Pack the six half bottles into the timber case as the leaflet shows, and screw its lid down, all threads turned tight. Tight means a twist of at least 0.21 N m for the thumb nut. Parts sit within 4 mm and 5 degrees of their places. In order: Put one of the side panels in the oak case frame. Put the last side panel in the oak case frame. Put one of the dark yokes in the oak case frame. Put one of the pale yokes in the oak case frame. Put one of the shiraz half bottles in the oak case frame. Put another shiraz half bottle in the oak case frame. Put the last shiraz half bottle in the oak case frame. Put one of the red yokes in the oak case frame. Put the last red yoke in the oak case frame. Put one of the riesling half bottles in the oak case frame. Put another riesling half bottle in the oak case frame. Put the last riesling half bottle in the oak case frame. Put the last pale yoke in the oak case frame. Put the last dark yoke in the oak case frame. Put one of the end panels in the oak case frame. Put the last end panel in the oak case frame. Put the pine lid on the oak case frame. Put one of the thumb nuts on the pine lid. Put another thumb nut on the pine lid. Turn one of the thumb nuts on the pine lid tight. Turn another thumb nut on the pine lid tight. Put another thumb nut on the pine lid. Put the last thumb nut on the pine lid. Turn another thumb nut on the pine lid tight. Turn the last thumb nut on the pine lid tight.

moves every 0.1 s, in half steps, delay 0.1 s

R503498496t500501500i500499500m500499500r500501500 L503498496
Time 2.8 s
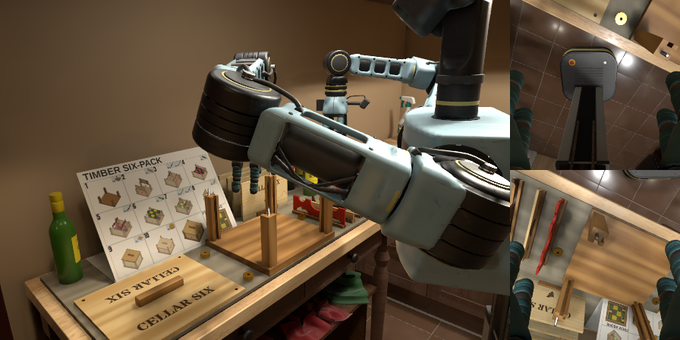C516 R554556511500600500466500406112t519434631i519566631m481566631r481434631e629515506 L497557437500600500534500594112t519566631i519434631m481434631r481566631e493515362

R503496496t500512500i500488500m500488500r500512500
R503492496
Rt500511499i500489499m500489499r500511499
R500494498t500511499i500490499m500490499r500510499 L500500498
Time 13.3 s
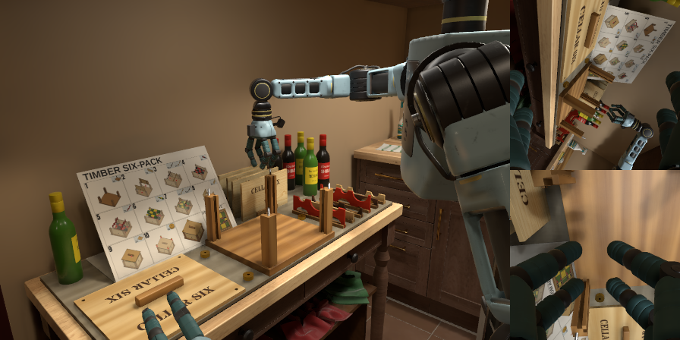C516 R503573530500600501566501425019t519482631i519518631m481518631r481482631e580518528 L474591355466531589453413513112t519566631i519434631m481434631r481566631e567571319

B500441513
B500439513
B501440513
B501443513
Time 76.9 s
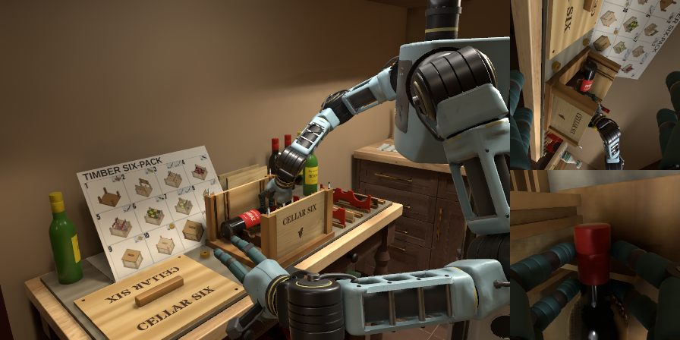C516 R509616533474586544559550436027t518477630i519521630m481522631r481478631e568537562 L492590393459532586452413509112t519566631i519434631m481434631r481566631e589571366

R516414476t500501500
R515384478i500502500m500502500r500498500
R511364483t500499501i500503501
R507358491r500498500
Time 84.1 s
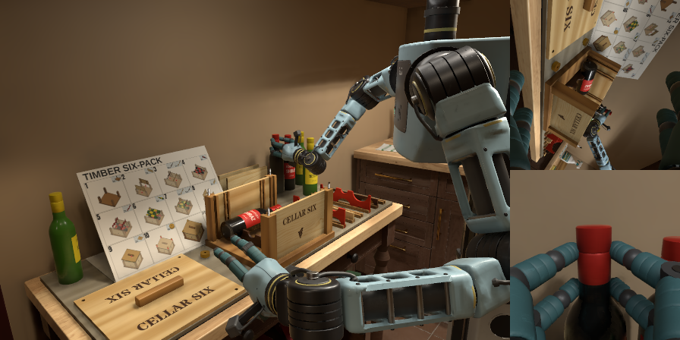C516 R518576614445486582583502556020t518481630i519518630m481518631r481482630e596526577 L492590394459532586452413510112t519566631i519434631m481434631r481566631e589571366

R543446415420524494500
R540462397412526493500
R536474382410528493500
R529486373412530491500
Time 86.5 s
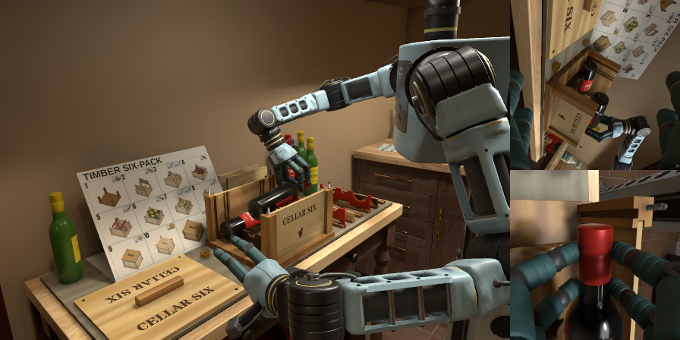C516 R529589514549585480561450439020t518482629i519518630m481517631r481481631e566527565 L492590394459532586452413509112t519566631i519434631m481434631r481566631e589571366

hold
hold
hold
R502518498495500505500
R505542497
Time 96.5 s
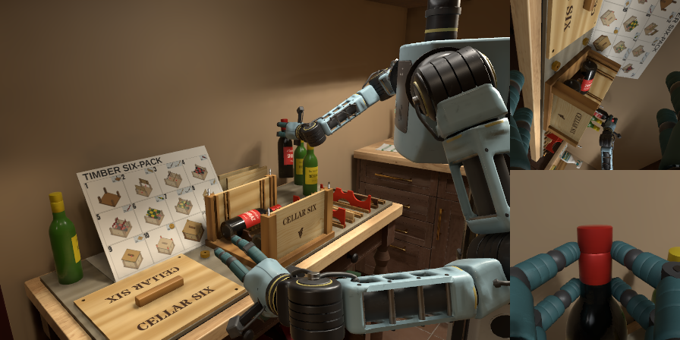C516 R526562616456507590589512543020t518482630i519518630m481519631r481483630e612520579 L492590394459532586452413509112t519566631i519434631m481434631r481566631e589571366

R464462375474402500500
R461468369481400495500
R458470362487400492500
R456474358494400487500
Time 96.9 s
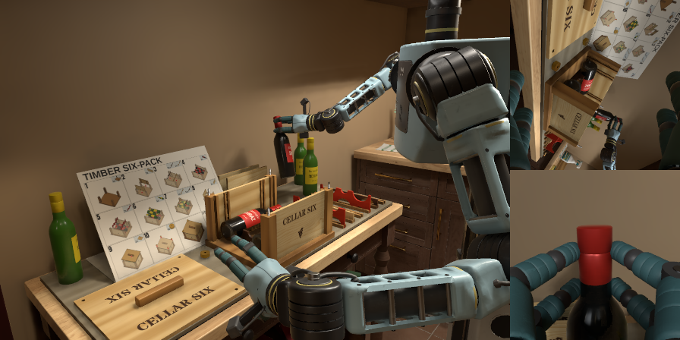C516 R519556597418516555557521579020t518482630i519518630m481519631r481483630e625505577 L492590394459532586452413509112t519566631i519434631m481434631r481566631e589571366

R453478351501400482500
R453482351506404477500
R455486352512408473500
R455488356517414468500e484546512 Le500500502
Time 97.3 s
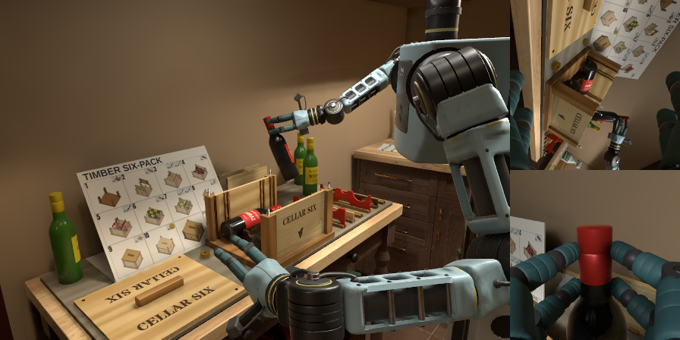C516 R510553570403525502506517598020t518482630i519518630m481519631r481483630e629500575 L492590394459532586452413510112t519566631i519434631m481434631r481566631e588571366

R455492356523420465500e461558518
R451494351528424460500
R449496341533426456500
R450502337538430451500
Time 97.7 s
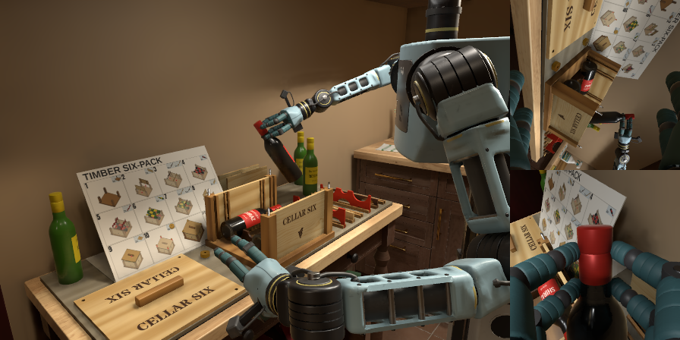C516 R503553547417545468467507594020t518482629i519519630m481519631r481483630e621509578 L492590394459532586452413510112t519566631i519434631m481434631r481566631e588571366

R452506335542436446500
R456512336547446442500
R460518336552454437500e275544464
R466532337556464436500t500522490i500464478m500462476e256524427
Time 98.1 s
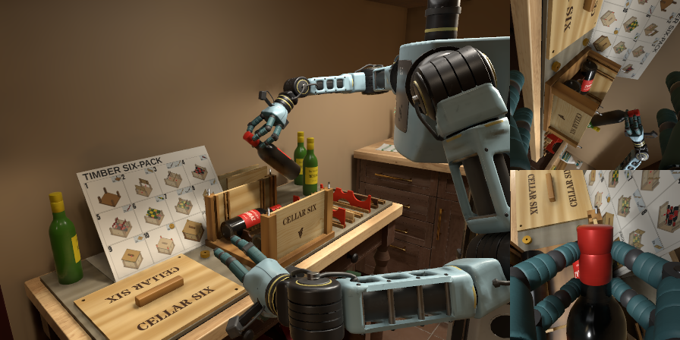C516 R496556525442570458442501581020t518482629i519519630m481519631r481482630e602517579 L492590394459532586452413510112t519566631i519434631m481434631r481566631e588571366

R472546336561474432500e257504393
R481568354560482438500e285498371
R489592381550486447500
R498608421538490463500
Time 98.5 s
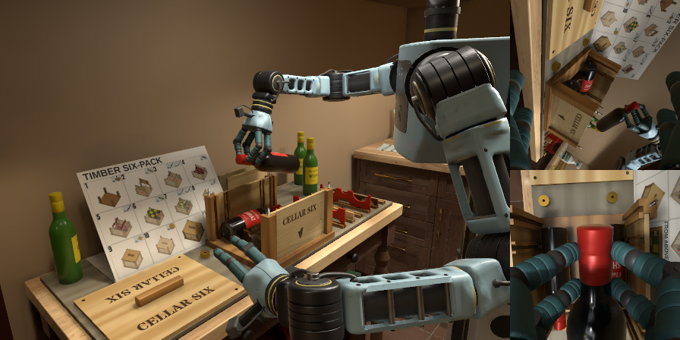C516 R492565501476594476431500572020t518482629i519519630m481519631r481482631e566520567 L492591394459532586452413510112t519566631i519434631m481434631r481566631e589571366

R505614456
R507604483512498490500
R507586497
R506560503
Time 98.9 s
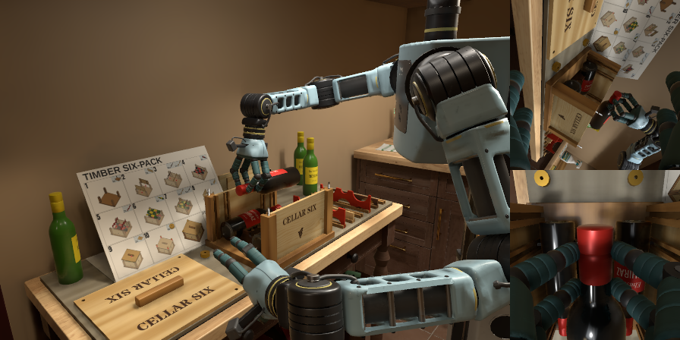C516 R492584493488598487429500570020t518482629i519519630m481519631r481482631e554526554 L492590393459532586452413509112t519566631i519434631m481434631r481566631e589571366

R504534501
hold
hold
hold
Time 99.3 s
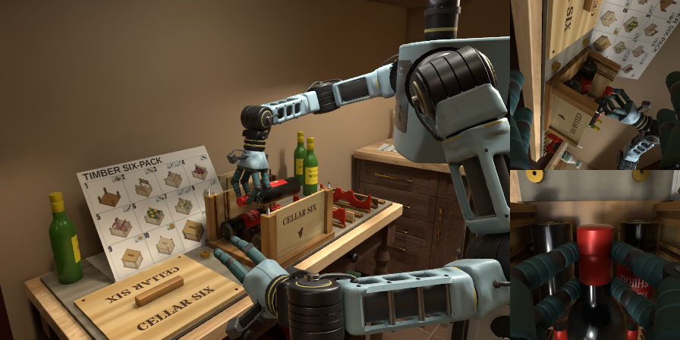C516 R492589493487598487429500570020t518482629i519519630m481519631r481482631e554528553 L492591393459532586452413509112t519566631i519434631m481434631r481566631e589571366

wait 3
R506494503
R505494505t500521491m500461475
hold
hold
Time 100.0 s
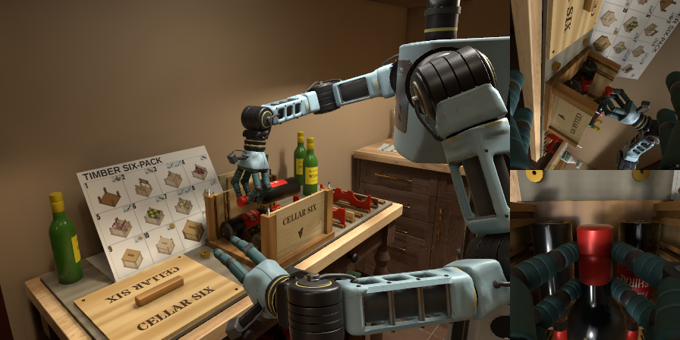C516 R492589494487598487429500570020t518482629i519519630m481519631r481482631e554528554 L492590393459532586452413509112t519566631i519434631m481434631r481566631e589571366

hold
R504494501
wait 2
R504518501
R504542501505500495500
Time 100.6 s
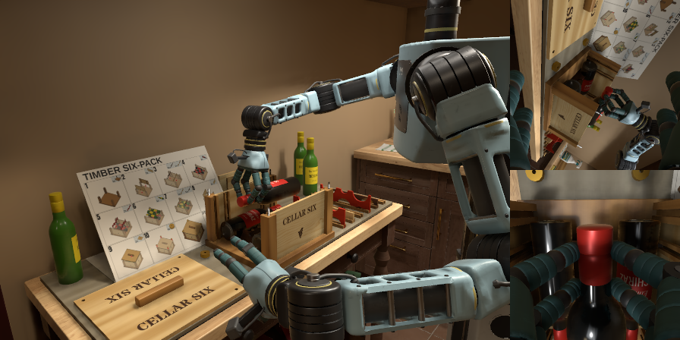C516 R492589494487598487429500570020t518482629i519519630m481519631r481482631e554528554 L492590393459532586452413509112t519566631i519434631m481434631r481566631e589571366

R506566501507500493500
R506578499
R506580501
R504578501
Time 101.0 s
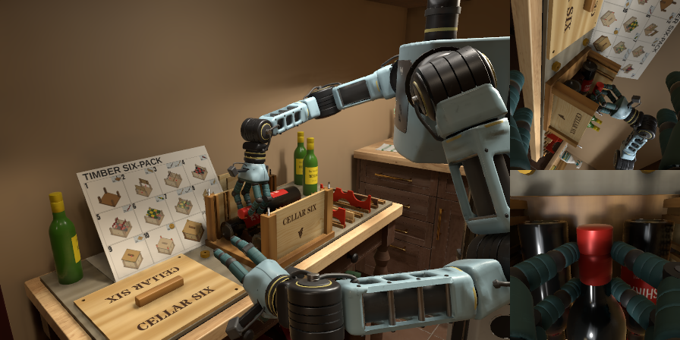C516 R492599494489599488429501570020t518482629i519519630m481519631r481482631e554531552 L492590393459532586452413509112t519566631i519434631m481434631r481566631e589571366

R504572501505500497500
R504564501
R506550501
R506538501
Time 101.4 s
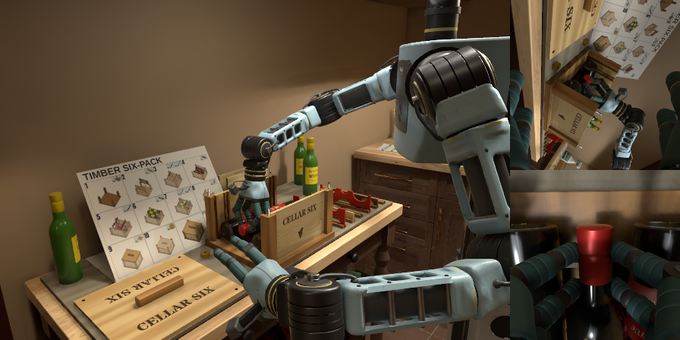C516 R492611494490599488429501570020t518482629i519519630m481519631r481482631e554536549 L492590393459532586452413509112t519566631i519434631m481434631r481566631e589571366

R504520501
hold
hold
hold
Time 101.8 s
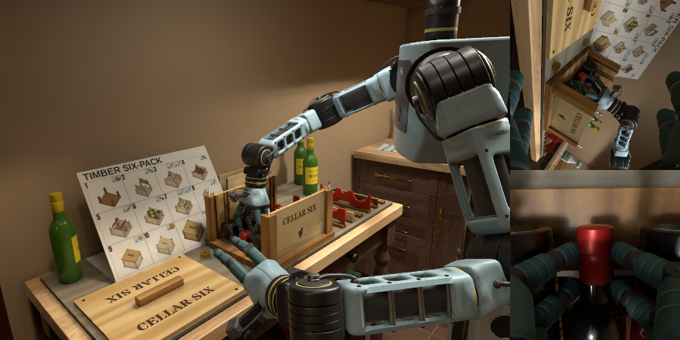C516 R492615494490599489429500570020t518482629i519519630m481519631r481482631e554538547 L492590393459532586452413509112t519566631i519434631m481434631r481566631e589571366

R504502501500500498500t500516494i500472486m500469483r500529485
R504500501t500505499i500490497m500488496r500511497
Rt500499500i500501500m500501500r500499500
R504498501502500498500t500498500i500502500m500502500r500498500
hold
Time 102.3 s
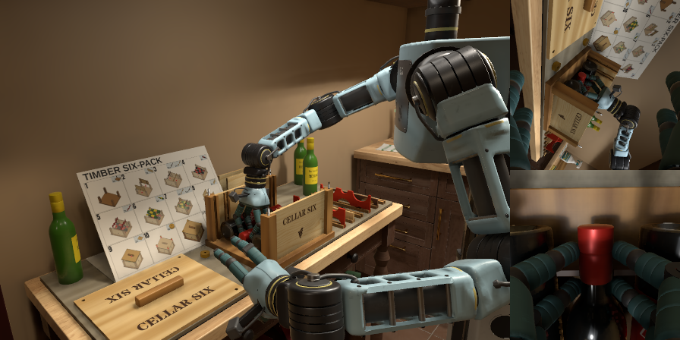C516 R493615494490599489429501570024t518481630i519521630m481521632r481481631e554538547 L492590393459532586452413509112t519566631i519434631m481434631r481566631e589571366

hold
hold
R504494503i500499500
R506474503i500498500
R507446505m500499499
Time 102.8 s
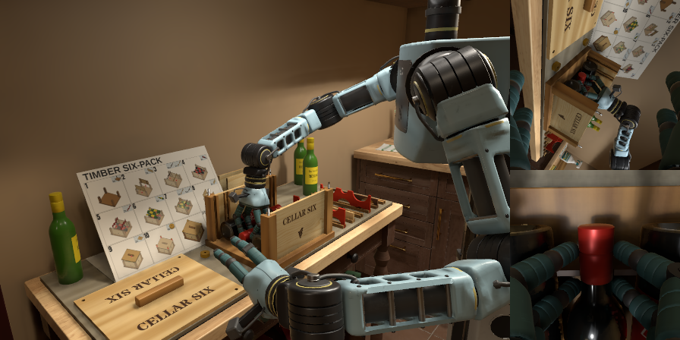C516 R493615494490599490429500570026t518480630i519522630m481522631r481480631e554538547 L492591393459532586452413509112t519566631i519434631m481434631r481566631e589571366

R509410507t500501500
R507380507
R505364505t500499501i500501500m500502500r500497500
R504362503t500497501i500502500
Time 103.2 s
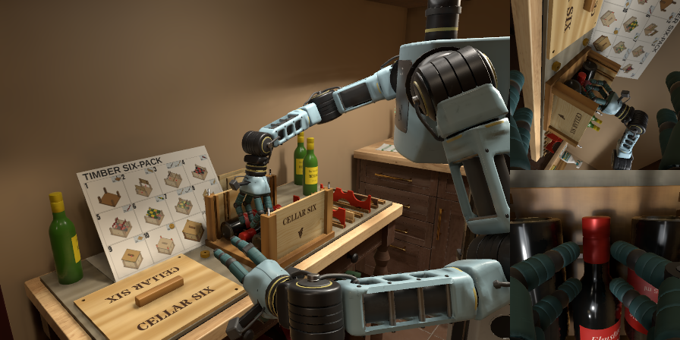C516 R493604495490599490429500570024t518481630i519520630m481521631r481480631e554534551 L492590393459532586452413509112t519566631i519434631m481434631r481566631e589571366

R504380501t500497501i500502501
R504406501i500502501
R504440501
hold
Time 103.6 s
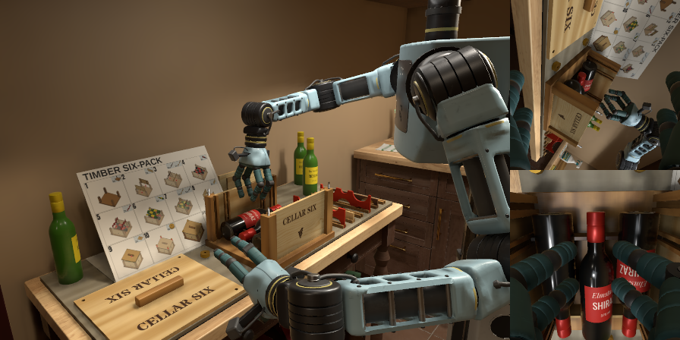C516 R494586495490599490429500570029t518478631i519523631m481523631r481477631e554526554 L492590393459532586452413509112t519566631i519434631m481434631r481566631e589571366

hold
Rt500499500
hold
hold
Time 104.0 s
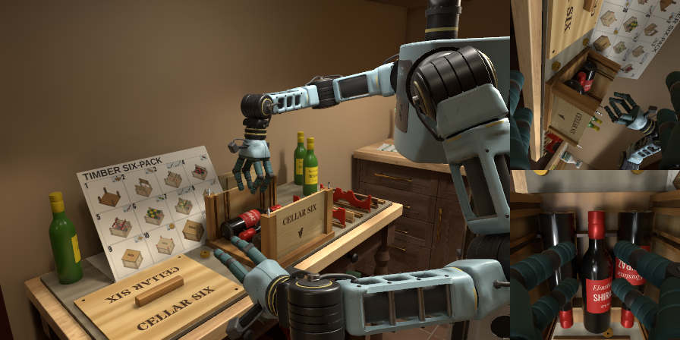C516 R494582495490599490429501570030t518477631i519523631m481523631r481477631e554524554 L492590393459532586452413509112t519566631i519434631m481434631r481566631e589571366

R516502515500514498500t500504500i500495500m500496500r500505500
R532508529500530498500
R560518556501552494500t500504500i500495500m500496500r500505500
R587526580501570494500i500496499m500497499r500503499
R609532599501584492500t500509497i500484494m500485495r500515494
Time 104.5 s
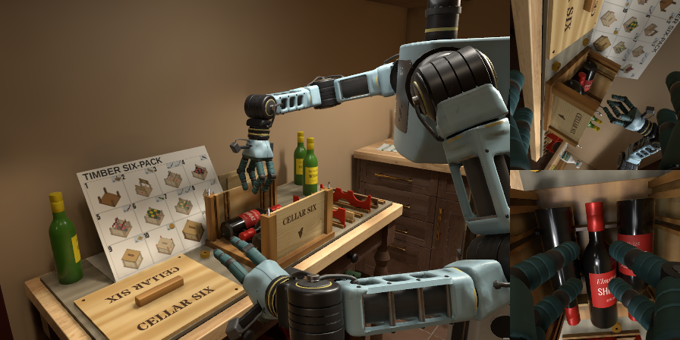C516 R497583498490599491438501578022t518481631i519519631m481519631r481481631e557525557 L492591393459532586452413509112t519566631i519434631m481434631r481566631e589571366

R619534609499592490500t500503499i500494498m500495499r500506498
R627534614499596490500t500509497i500486495m500487495r500514495
R629534614500600488500t500497502i500508503m500506503r500493503
R629534614502600488500i500509503
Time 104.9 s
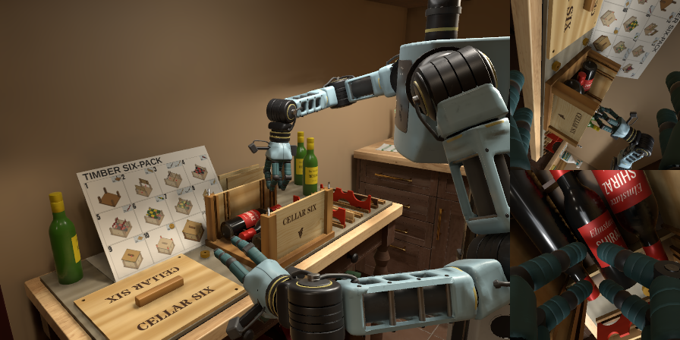C516 R514588514491599495479503598005t518487629i519508628m481510628r481491628e573526570 L492590394459532586452413509112t519566631i519434631m481434631r481566631e589571366

R629534614500600488500
R627534614500598488500
R621534609500594488500
R605540595502584488500
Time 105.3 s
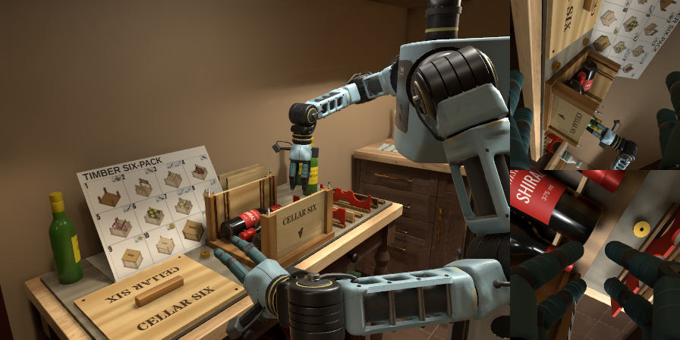C516 R533593532495600498532503595017t518483631i519516631m481516631r481484631e595522578 L492590394459532586452413509112t519566631i519434631m481434631r481566631e588571366

R584546573501570490500
R554554546501548494500
R529554525
R513540510
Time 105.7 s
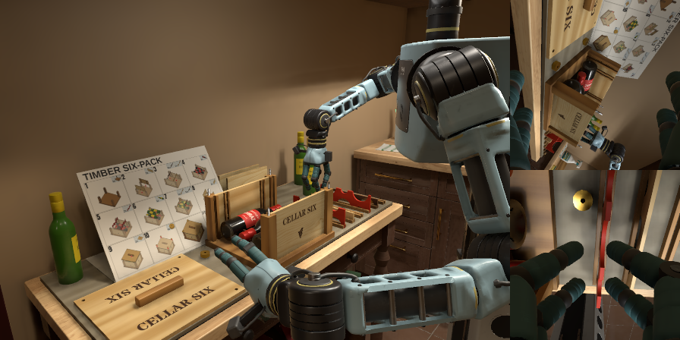C516 R548601545500600499568501573017t518483631i519517631m481517631r481483631e610518579 L492590394459532586452413509112t519566631i519434631m481434631r481566631e588571366

hold
hold
hold
R502500498
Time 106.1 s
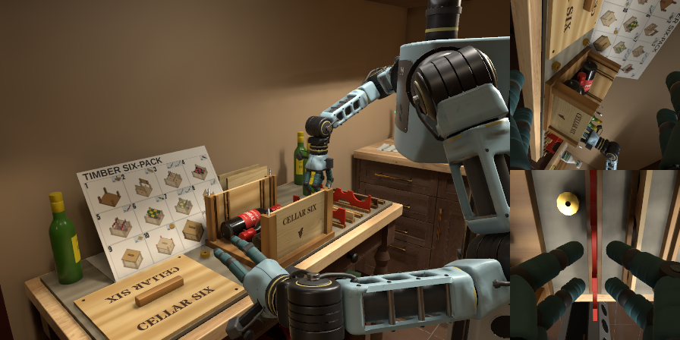C516 R548605546500600500570500571017t518483631i519517631m481517631r481483631e610518579 L492590394459532586452413509112t519566631i519434631m481434631r481566631e588571366

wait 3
R500500498
hold
R500500498
hold
hold
R503524496
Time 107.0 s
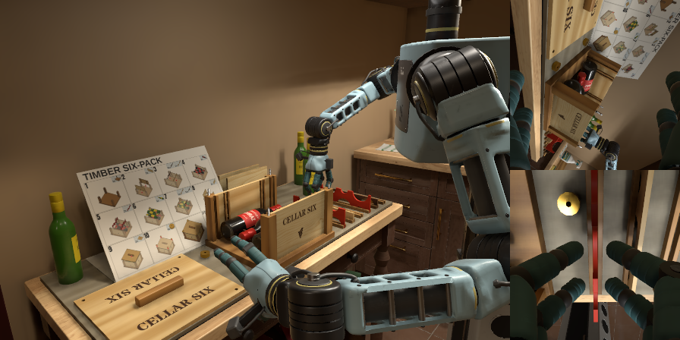C516 R548605546500600500570500571017t518483631i519517631m481517631r481483631e609519579 L492590394459532586452413509112t519566631i519434631m481434631r481566631e588571366

R503548496502500500500
R503572496
R502582498
R502580498500498500500
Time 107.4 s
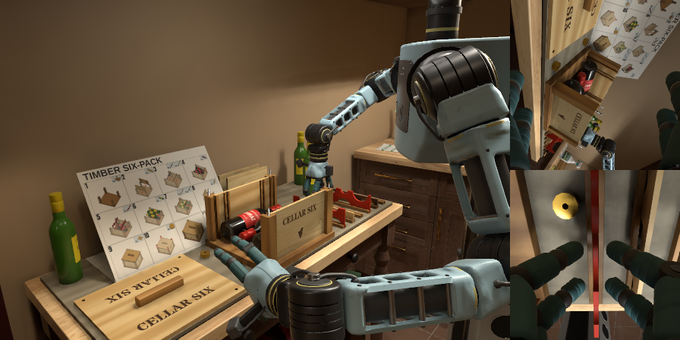C516 R548613545500600500570500571017t518483631i519517631m481517631r481483631e607521579 L492590394459532586452413509112t519566631i519434631m481434631r481566631e588571366

R502570498e473528494
R504548499e480514497
hold
hold
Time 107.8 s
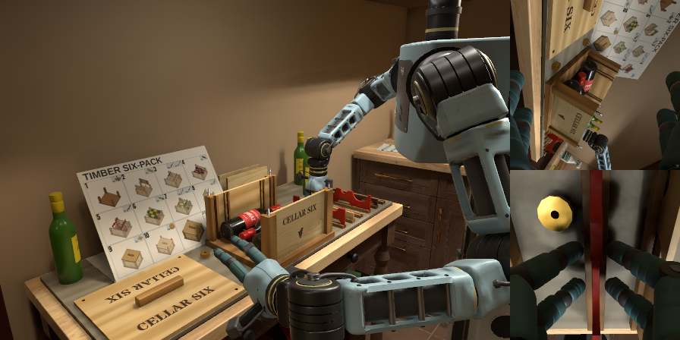C516 R548623545501600500569499572017t518483631i519517631m481517631r481483631e603526578 L492590394459532586452413509112t519566631i519434631m481434631r481566631e588571366

R502502500
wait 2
Rt500505500i500496500m500495500r500504500
hold
Rt500505500i500496500m500495500r500504500
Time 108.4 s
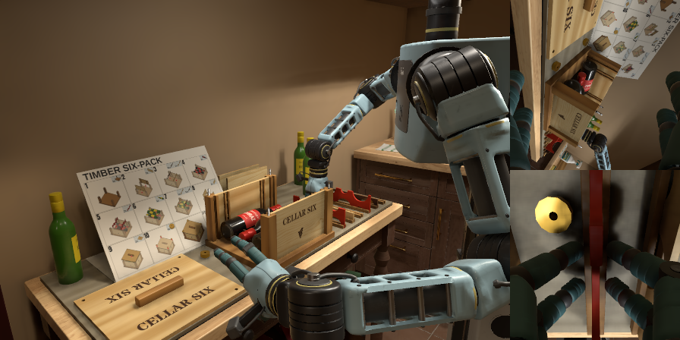C516 R548624546500600500569500572013t518486631i519515631m481515631r481485631e602526578 L492590394459532586452413509112t519566631i519434631m481434631r481566631e588571366

Rt500505500i500496500m500495500r500504500
Rt500505500i500496500m500495500r500504500
Rt500505500i500496500m500495500r500504500
Rt500500499i500496500m500499499r500504500
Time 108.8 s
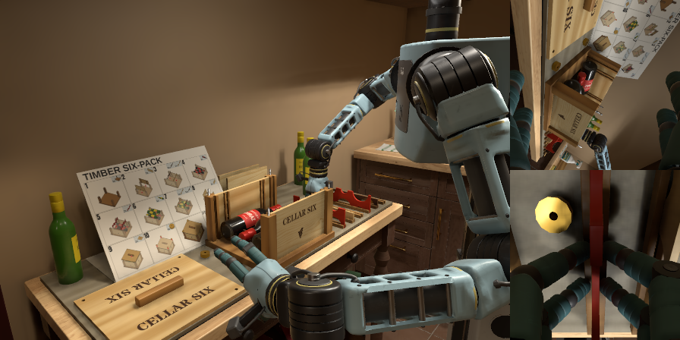C516 R548624546500600500569500572005t518491631i519511631m481510631r481489631e602526578 L492590394459532586452413509112t519566631i519434631m481434631r481566631e588571366

Rt500500499i500501500m500499499r500505500
Rt500507497i500492497m500490496r500507497
Rt500517492i500477488m500475487r500522488
Rt500525486i500465477m500463475r500534476
Rt500528483i500462473m500460471r500536472
R502496500
R502474500
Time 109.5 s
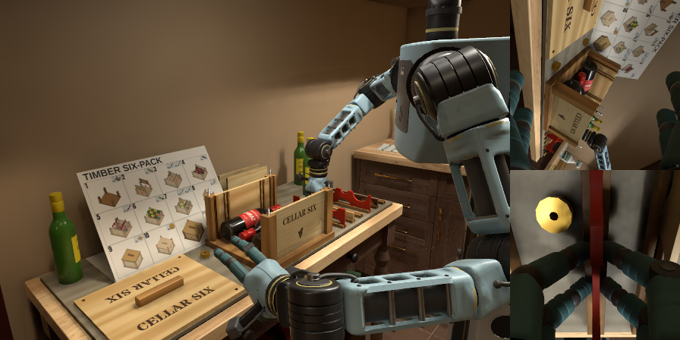C516 R548624546500600500569500572003t518491631i519511631m481510632r481491631e602526578 L492590394459532586452413509112t519566631i519434631m481434631r481566631e588571366

R502448498
R500404498
R499372492i500464473r500532476
R490354482499498496500
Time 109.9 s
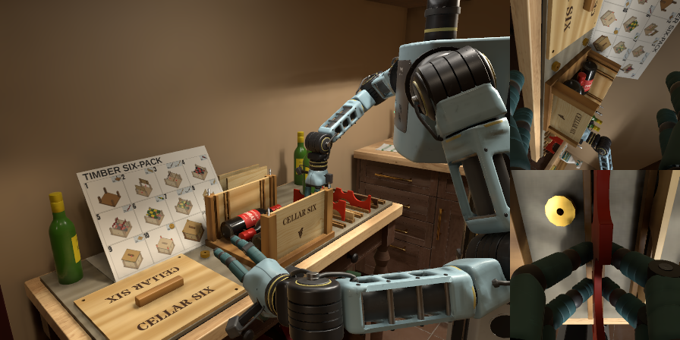C516 R548613546500600500570500572000t518494630i519509631m481509631r481493630e606521579 L492590394459532586452413509112t519566631i519434631m481434631r481566631e589571366

R480344471495494491500
R462344454494490487500
R445352437492488487500
R423372420490488486500
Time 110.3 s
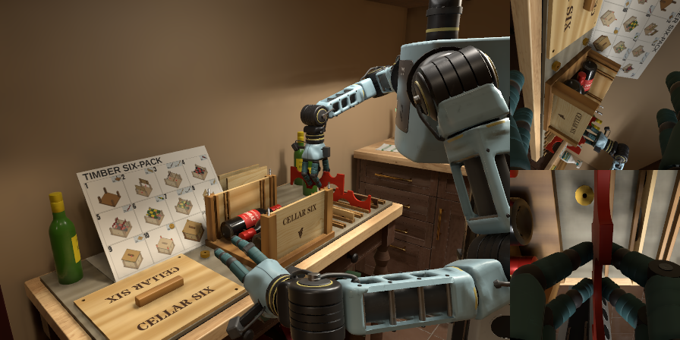C516 R544592541504600499568499574000t518494630i519509631m481508631r481493630e607518579 L492590394459532586452413509112t519566631i519434631m481434631r481566631e588571366

R405394407489490490500e364512480
R390422397e344510465
R379446391494496499500e342512450
R373470388497500504500
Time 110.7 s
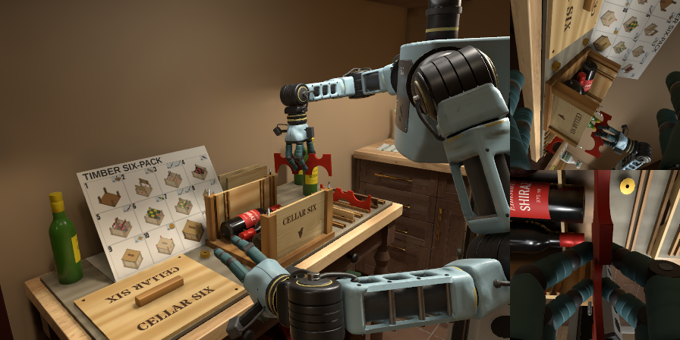C516 R530577527509599494564499577000t518494630i519509631m481508631r481493630e589519577 L492590394459532586452413509112t519566631i519434631m481434631r481566631e588571366

R369486387501504508500
R373498388504506511500
R379506391506508513500
R395508401508510511500
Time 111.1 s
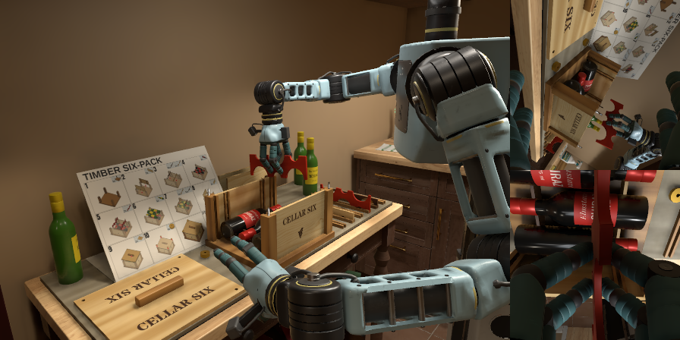C516 R510574510507600495565500576000t518494630i519509631m481508631r481493630e566522566 L492590394459532586452413509112t519566631i519434631m481434631r481566631e589571366

R410510414508510511500
R431516431509508509500
R449524446507506507500r500532477
R471532467
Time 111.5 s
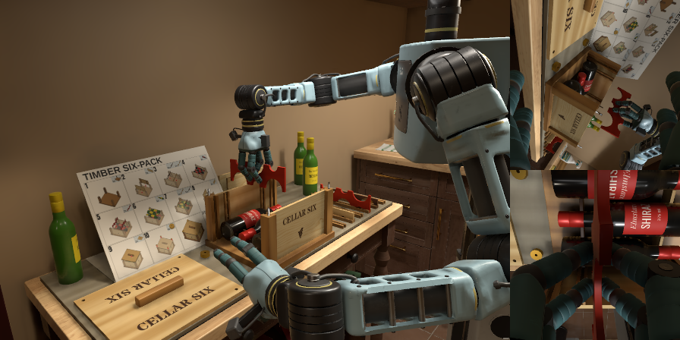C516 R496576497502600499569499573000t518494630i519509631m481508631r481493630e551522552 L492591393459532586452413509112t519566631i519434631m481434631r481566631e589571366

R486538484
R497532495
hold
hold
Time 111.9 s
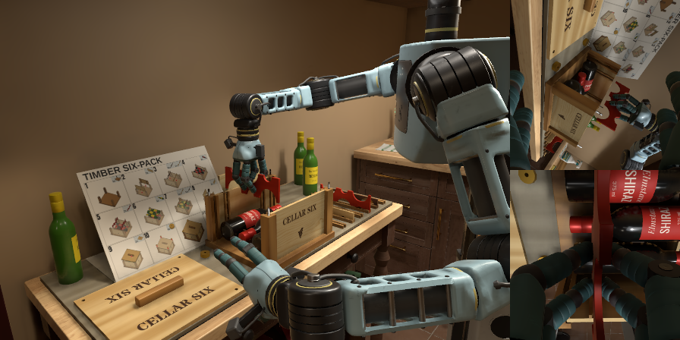C516 R493582494501600500570499572000t518494630i519509631m481508631r481493630e548525546 L492590393459532586452413509112t519566631i519434631m481434631r481566631e589571366

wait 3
Ri500464472r500531478
hold
R504498503
hold
R504498503
hold
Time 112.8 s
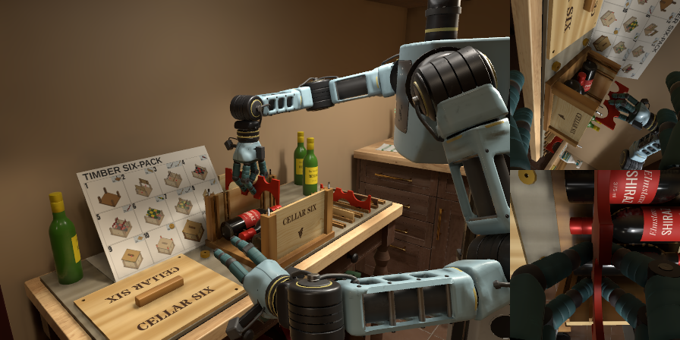C516 R493582494501600500570499572000t518494630i519509631m481508631r481493630e548525546 L492590393459532586452413509112t519566631i519434631m481434631r481566631e589571366

hold
R502502502502500498500
R502506500507498495500
R500510498511498494500
R500512498511498494500
R502512498
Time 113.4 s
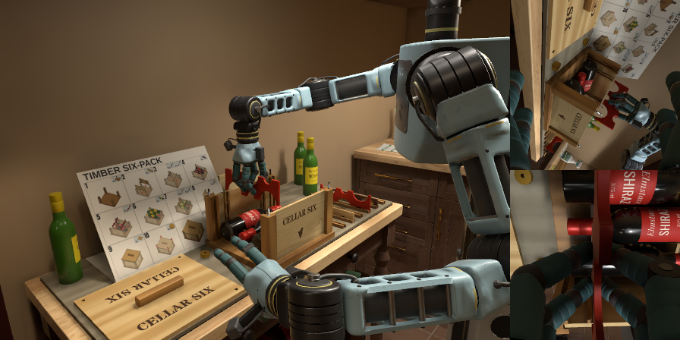C516 R493583494503600503569496572000t518494630i519509631m481508631r481493630e547525545 L492590393459532586452413509112t519566631i519434631m481434631r481566631e589571366

R502512500
R504512501
R504512503
R504512503
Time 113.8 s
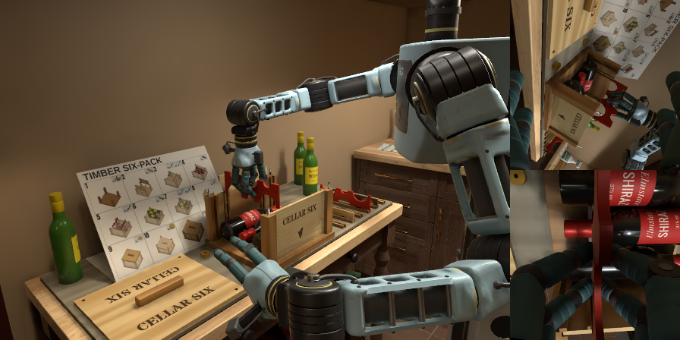C516 R493585494505600506569492572000t518494630i519509631m481508631r481493630e546525543 L492590393459532586452413509112t519566631i519434631m481434631r481566631e589571366

R502510502m500462471r500531479
hold
hold
hold
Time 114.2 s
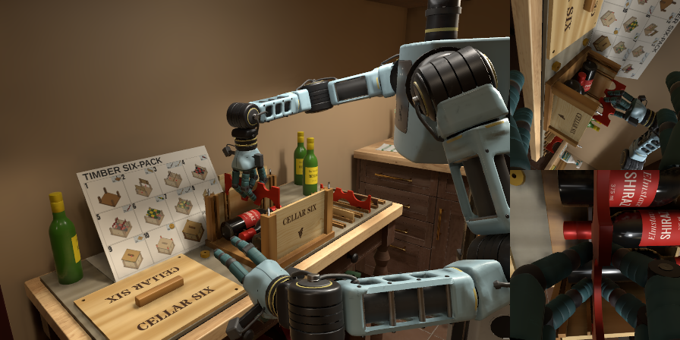C516 R492587494504600506568492572000t518494630i519509631m481508631r481493630e546526542 L492591393459532586452413509112t519566631i519434631m481434631r481566631e589571366

hold
R504518501
R504538501
R504566503
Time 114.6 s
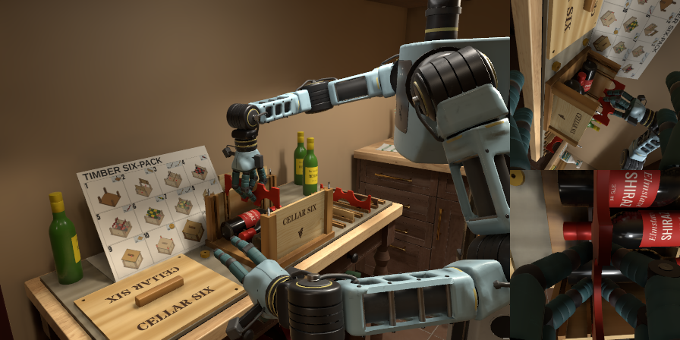C516 R492589494504600506569492572000t518494630i519509631m481508631r481493630e546527542 L492590393459532586452413509112t519566631i519434631m481434631r481566631e589571366

R504582503
R504592503
R504592501
R504578501
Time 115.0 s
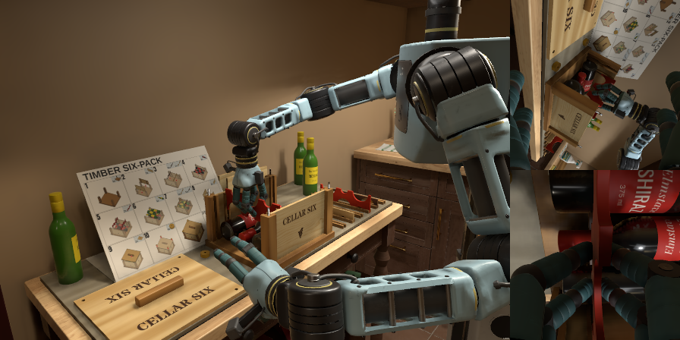C516 R493602494505600506568492572000t518494630i519509631m481508631r481493630e547532540 L492590393459532586452413509112t519566631i519434631m481434631r481566631e589571366

R502560502
R504536503
R504518503t500525483i500464472r500530480
hold
